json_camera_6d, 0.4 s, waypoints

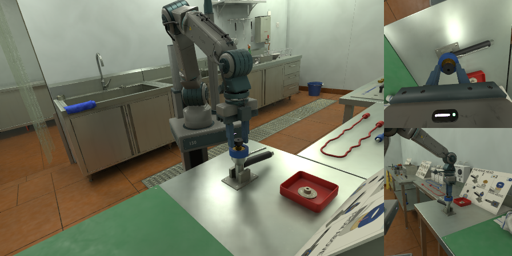R 138 39 651, 11 93 36, 91 -24 34, 38. Base. Camera 1205, -11 -93 -36
{"arm": {"position": [0.138, 0.039, 0.651], "rotation": [-0.401, -0.293, 0.868, 0.910, -0.240, 0.339], "gripper": 0.038}, "base": [0.000, 0.000, 0.000]}

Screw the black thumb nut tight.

{"arm": {"position": [0.140, 0.038, 0.651], "rotation": [-0.397, -0.292, 0.870, 0.911, -0.238, 0.335], "gripper": 0.000}, "base": [0.000, 0.000, 0.000]}
